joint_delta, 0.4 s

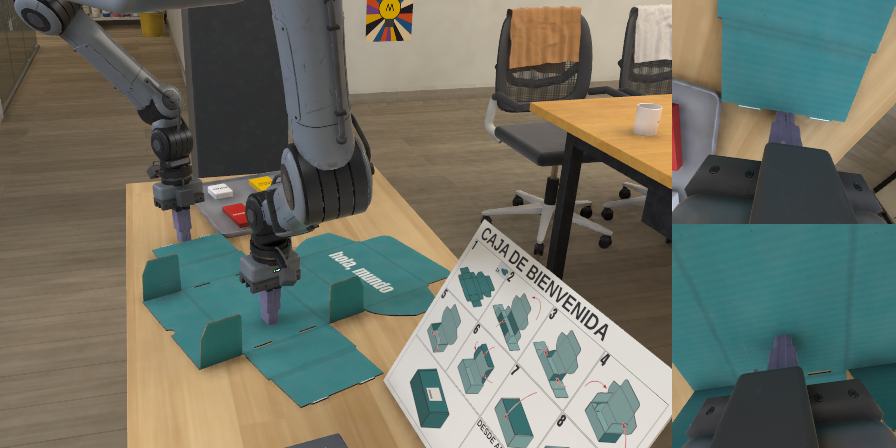R joints 4 8 -64 72 -18 -61 -1, 216 31 15, 1 6 -100, 99 -14 0, 0. L joints 8 53 -55 74 -40 -18 -14, 268 399 22, -2 -12 -99, -99 14 0, 0. Torso joints 673. Base. Camera -457 -859 706, 62 66 -42, 74 -68 2

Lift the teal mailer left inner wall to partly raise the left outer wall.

R503500494483508530496501 L501536506552460578534505 T499 B500500500
